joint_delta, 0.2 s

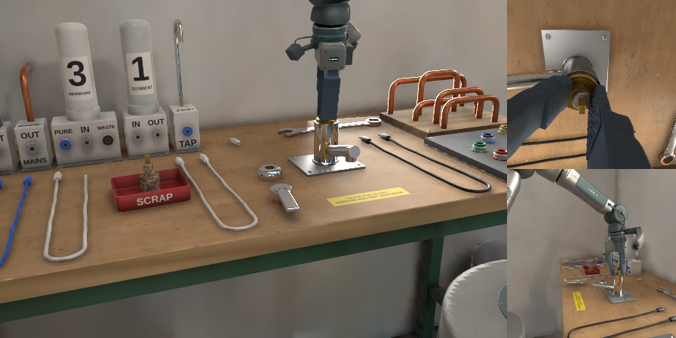R joints -19 18 102 -4 54 120, 546 157 112, 13 -2 -99, 98 -16 13, 23. Torso joints 68. Camera -400 479 360, 92 -16 -35, -19 -98 -3

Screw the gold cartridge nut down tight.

R488506492469525721478
